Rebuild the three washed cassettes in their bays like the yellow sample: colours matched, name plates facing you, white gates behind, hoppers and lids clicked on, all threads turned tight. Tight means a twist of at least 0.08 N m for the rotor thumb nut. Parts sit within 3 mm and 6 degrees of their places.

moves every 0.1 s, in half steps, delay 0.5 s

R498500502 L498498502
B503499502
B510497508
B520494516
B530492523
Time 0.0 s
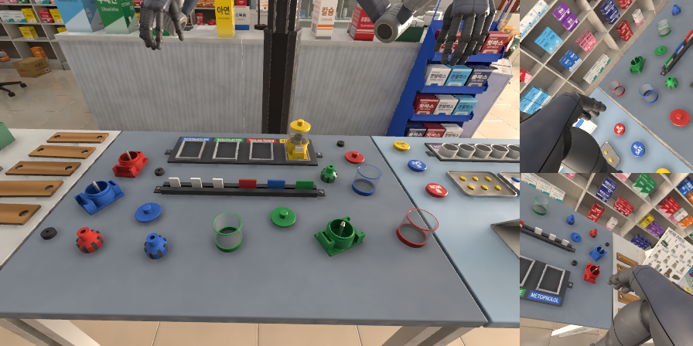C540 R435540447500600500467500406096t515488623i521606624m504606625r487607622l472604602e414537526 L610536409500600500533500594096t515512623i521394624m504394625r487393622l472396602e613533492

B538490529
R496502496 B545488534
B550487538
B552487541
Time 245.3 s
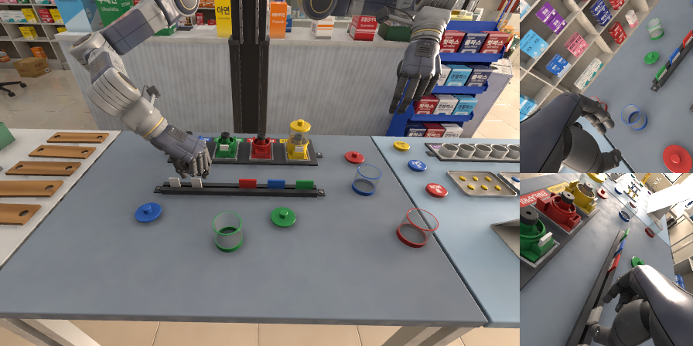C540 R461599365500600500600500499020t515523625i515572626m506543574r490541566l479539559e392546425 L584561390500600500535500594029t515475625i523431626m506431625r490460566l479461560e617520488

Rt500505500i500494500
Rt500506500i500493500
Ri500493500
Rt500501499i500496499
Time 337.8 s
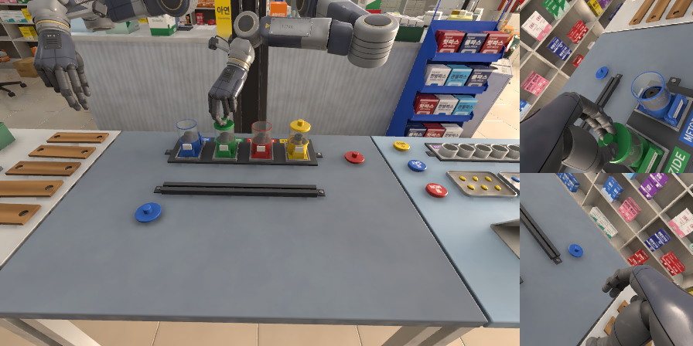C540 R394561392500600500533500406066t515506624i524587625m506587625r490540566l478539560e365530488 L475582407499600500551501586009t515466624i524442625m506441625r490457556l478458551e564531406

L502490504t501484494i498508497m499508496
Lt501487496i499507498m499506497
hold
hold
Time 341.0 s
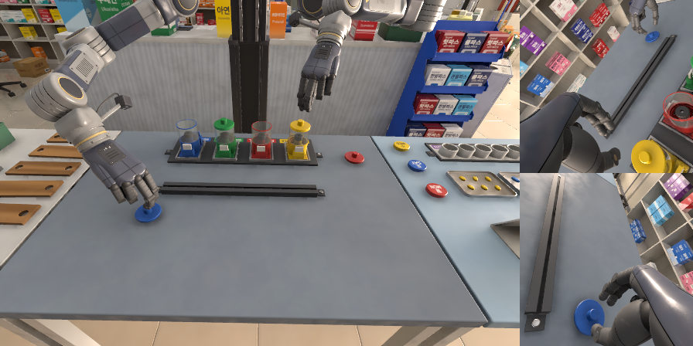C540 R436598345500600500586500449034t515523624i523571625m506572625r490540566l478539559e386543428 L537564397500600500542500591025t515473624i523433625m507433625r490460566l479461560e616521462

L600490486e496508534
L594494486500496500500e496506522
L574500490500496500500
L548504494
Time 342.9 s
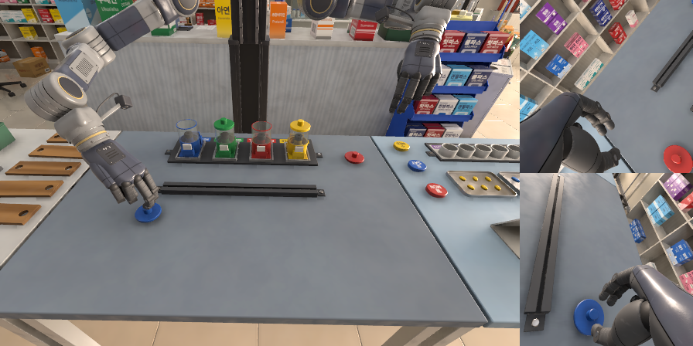C540 R436598344500600500586500449034t515523624i523571625m506572625r490540566l478539559e386543428 L584561390500600500535500593025t515473624i523433625m507433625r490460566l479461560e616525487

R500524502498500500500i500496500m500495500
R500514502t500504500
R500506502t500503500i500499500
Rt501509498i500496499m500496498r500500498l500501498
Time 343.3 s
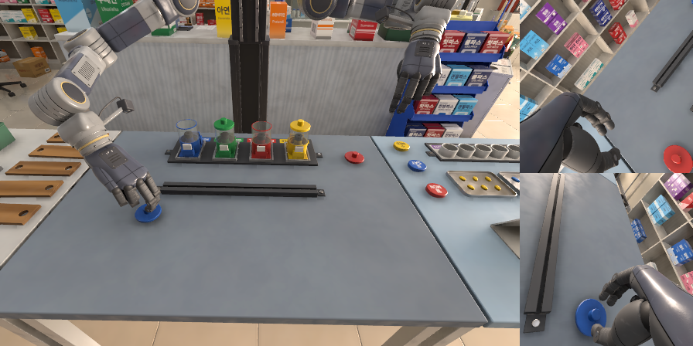C540 R436601344500600500586500449034t515523624i523571625m506572625r490540566l478539559e388545427 L584561390500600500536500593025t515473624i523433625m507433625r490460566l479461560e616525487

Rt500502500i500499500m500498499r500500499l501500500
Rt501507498i500496499m500495498r500501498l501500498
Rt499500501i500496501m500497501r500500501l500500501
Ri500497501l500500501
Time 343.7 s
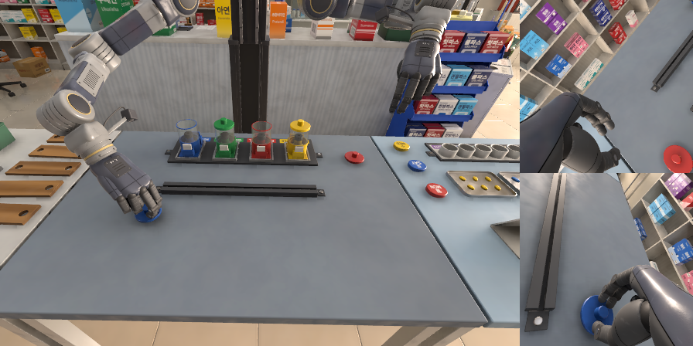C540 R436605344500600500586500449025t515527624i523567625m506567625r490540566l478539559e389547428 L584561390500600500536500593025t515473624i523433625m507433625r490460566l479461560e616525487

Rt499500502i500498501m500498502
Rt500502501i500495500m500496501
Rt500501500i500498500m500499500
Rt501509497i499495498m500496498r500500499l500500499
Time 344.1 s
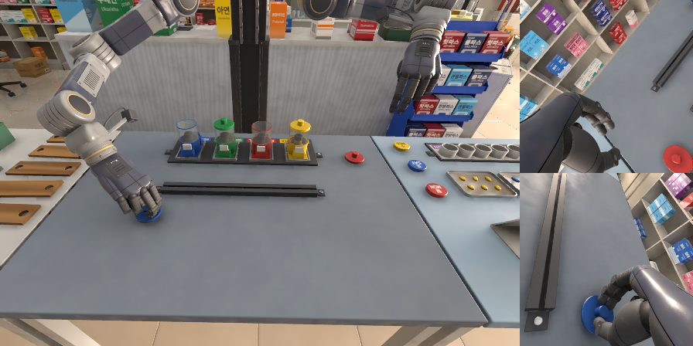C540 R436605344500600500586500449014t516533623i523563625m506562624r490540564l479539558e389547428 L584561390500600500536500593025t515473624i523433625m507433625r490460566l479461560e616525487

Rt502517494i499492497m500493496r500500497l501500497
Rt502520492i499490496m500491495
Rt502519493r500500497l501501497
Rt502519493i498489496m499491496r500500497l501500498
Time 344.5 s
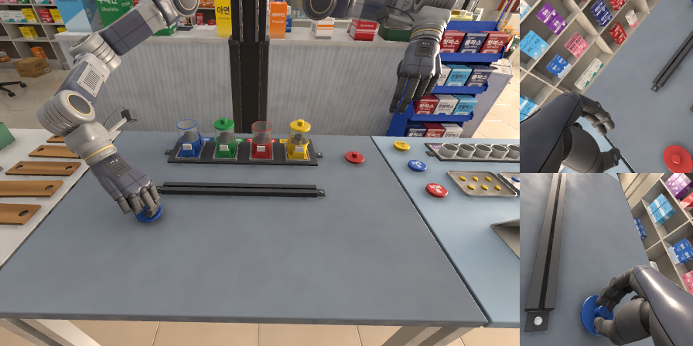C540 R436605344500600500586500449013t515532625i524560626m506560626r490540566l479539559e389547428 L584561390500600500536500593025t515473624i523433625m507433625r490460566l479461560e616525487

Rl500500498
Rr500500497l500500498
R498496504
R500480512r500501497l500501498
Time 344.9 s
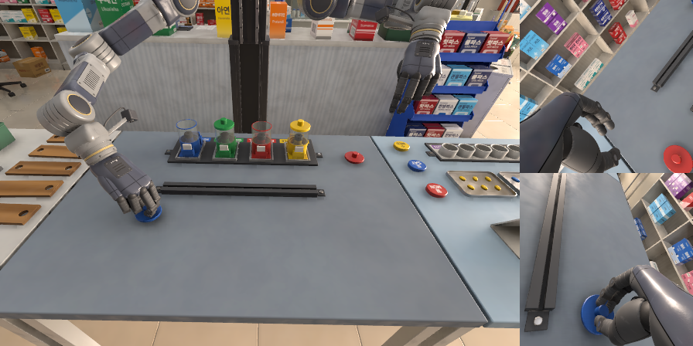C540 R436605344500600500586500449009t515535624i524559625m507559625r490540563l479539556e389547428 L584561390500600500536500593025t515473624i523433625m507433625r490460566l479461560e616525487

R502462524
R506448548e464480528
R512442572502500500500r500501498l500501498e456478542
R514442584e456482548
R514446586e460486552
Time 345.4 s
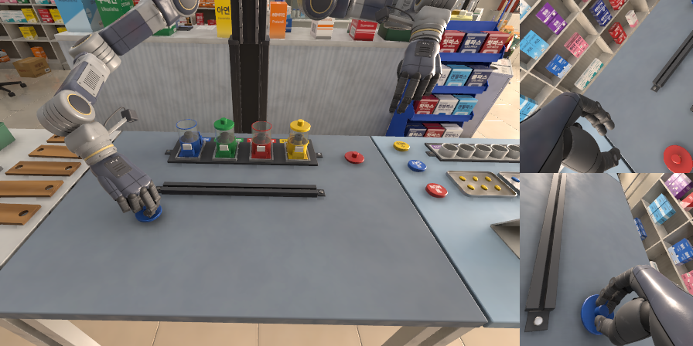C540 R436605345500600500586500449009t515535624i524559625m506558624r490540559l479540554e388546429 L584561390500600500536500593025t515473624i523433625m507433625r490460566l479461560e616525487

R514448588m500492497r499502499l500501500e464486552
R516450590e468484552
R516452590e472484550
R514454592e476484550
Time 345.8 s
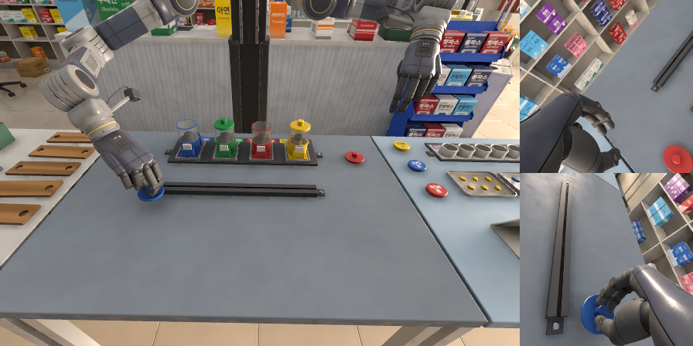C540 R438593356500600500586500449009t515535624i524559625m506558624r490541557l478541552e378542438 L584561390500600500536500593025t515473624i523433625m507433625r490460566l479461560e616525487

R516460594e478488552
R516466596e482490554
R516476594e484494556
R514492588e490502556
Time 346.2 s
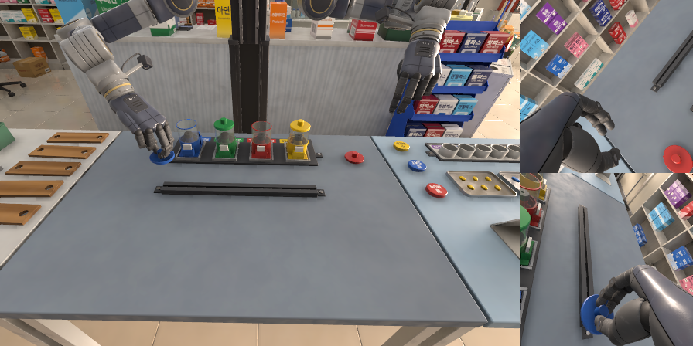C540 R442582376500600500586500449009t515535624i524559625m506558625r490543556l478542551e371539450 L584561390500600500536500593025t515473624i523433625m507433625r490460566l479461560e616525487

R510514560e496510542
R506526530
R502520510
hold
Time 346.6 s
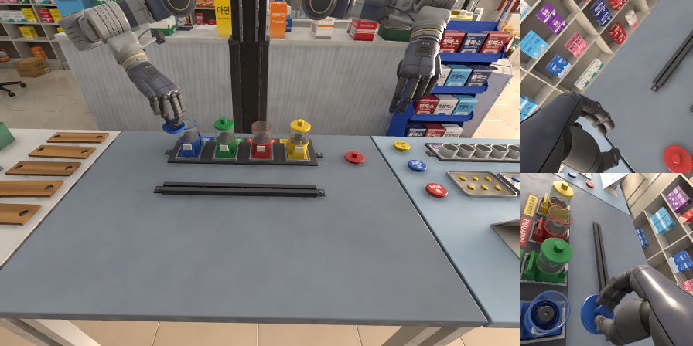C540 R445573397500600500586500449009t515535624i524559625m506558625r490543556l478542551e367537463 L584561390500600500536500593025t515473624i523433625m507433625r490460566l479461560e616525487

hold
hold
R500504502
R502508500
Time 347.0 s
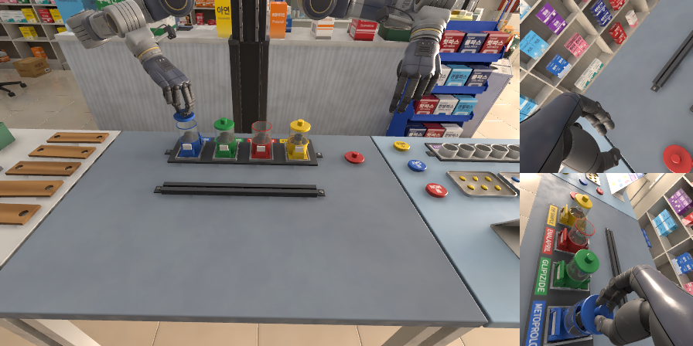C540 R447577408500600500586500449009t515535624i524559625m506558625r490543556l478542551e366539469 L584561390500600500536500593025t515473624i523433625m507433625r490460566l479461560e616525487

R502510500
R500512502
R498512502
R500510502
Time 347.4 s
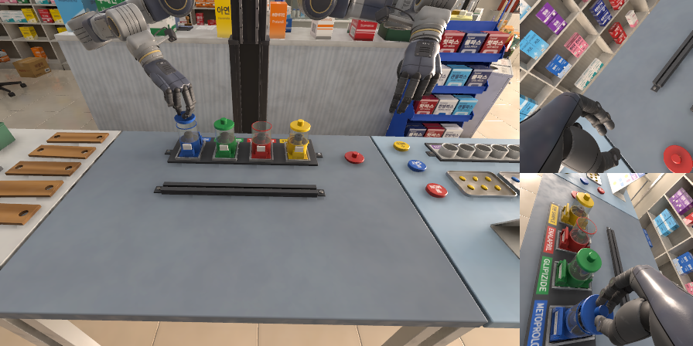C540 R447577408500600500586500449009t515535624i524559625m506558625r490543556l478542551e366539469 L584561390500600500536500593025t515473624i523433625m507433625r490460566l479461560e616525487

R500506502
R500504502
hold
hold
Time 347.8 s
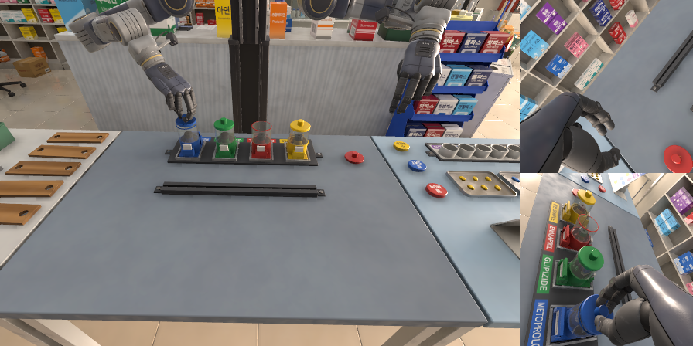C540 R447580407500600500586500449009t515535624i524559625m506558625r490543556l478542551e367541470 L584561390500600500536500593025t515473624i523433625m507433625r490460566l479461560e616525487

R498506502
R498512502
R498518502
R498524502
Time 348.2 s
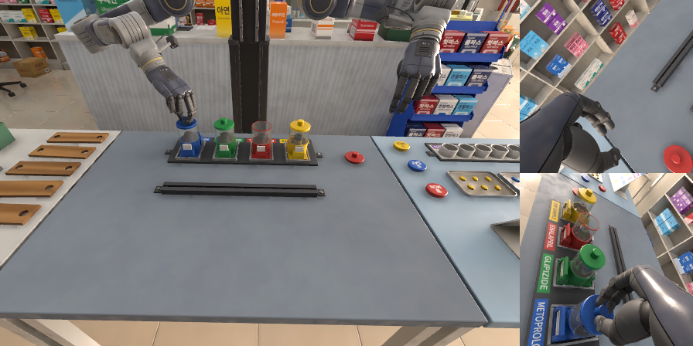C540 R448581407500600500586500449009t515535624i524559625m506558625r490543556l478542551e367541470 L584561390500600500536500593025t515473624i523433625m507433625r490460566l479461560e616525487

R498526502
R498530502
R498532502
hold
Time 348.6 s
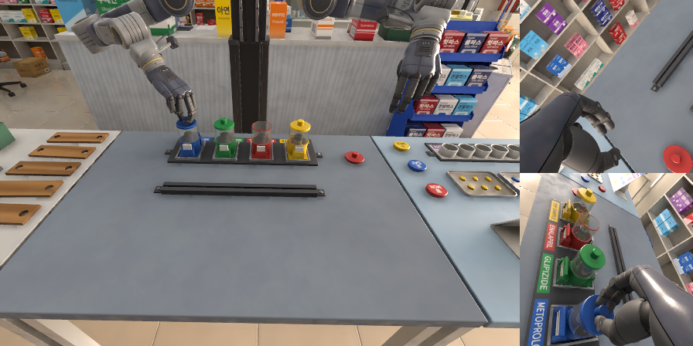C540 R448582407500600500586500449009t515535624i524559625m506558625r490543556l478542551e367542470 L584561390500600500536500593025t515473624i523433625m507433625r490460566l479461560e616525487

hold
R498530502
R498520502 L498498498
R498510502
R498502502
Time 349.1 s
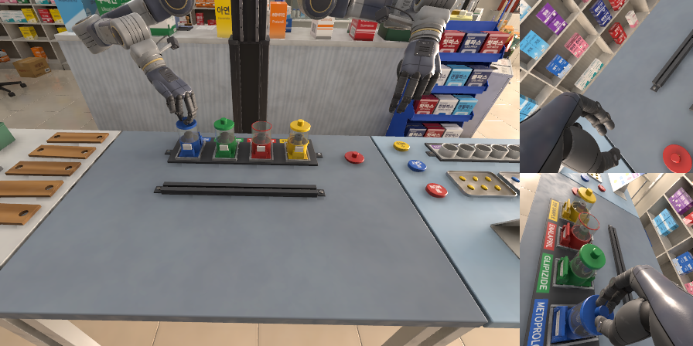C540 R448582407500600499586500449009t515535623i524559625m506558625r490543556l478542551e367542470 L584561390500600500536500593025t515473624i523433625m507433625r490460566l479461560e616525486

R498496502
R498492502
R500490504
R500492504
hold
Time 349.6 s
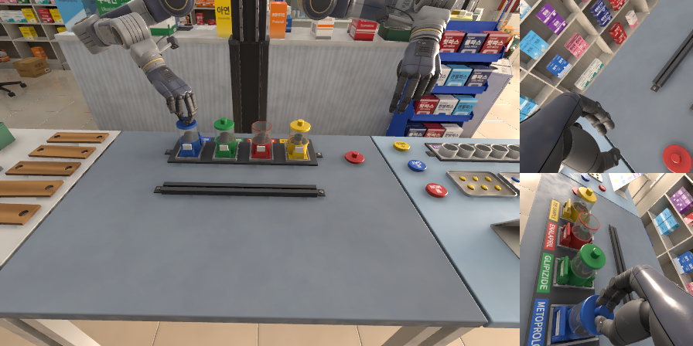C540 R448582407500600500586500449009t515535624i524559625m506558625r490543556l478542551e367542470 L584561390500600500535500593025t515473624i523433625m507433625r490460566l479461560e616525487

hold
hold
Rm499491496
hold
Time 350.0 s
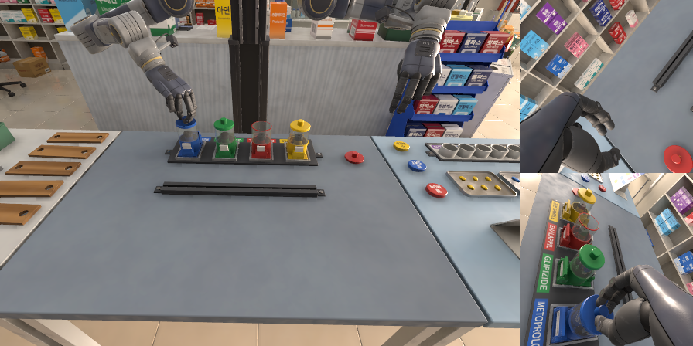C540 R448580407500600500586500449009t515535624i524559625m506558625r490543556l478542551e367541470 L584561390500600500535500593025t515473624i523433625m507433625r490460566l479461560e616525487

R500502502 L496512508500504500500
R500508502t502517494i498491497m500493496 L490530514500510500500t500503500i500498500m500497500
R500508502t501508498i499496499m500497499 L486550522500520500500t500505500i500496500m500495500
Rt500499500i500501500m500501500 L482568528500528500500t500504500m500496500e488544518
Rt500498500i500502500m500502500 L478578532500530500500e486546522
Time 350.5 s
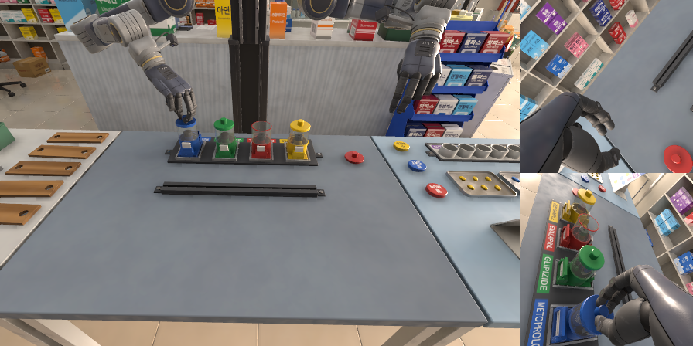C540 R447580407500600500586500449008t515535624i524559625m506558625r490543556l478542551e367541470 L583561390500600500536500593025t515473624i523433625m507433625r490460566l479461560e616525487

Rt500497500i500503500m500503500 L476584534500532500500e482550518
R498486502t500496500i500504500m500504500 L476584534500532500500e482546518
R494466500500502500500t500494500i500506500m500508500r500499502l500499501 L480580530500528500500e482540514
R468458494500512500500m501506500r500498506l501498505 L486564522500520500500e486532508
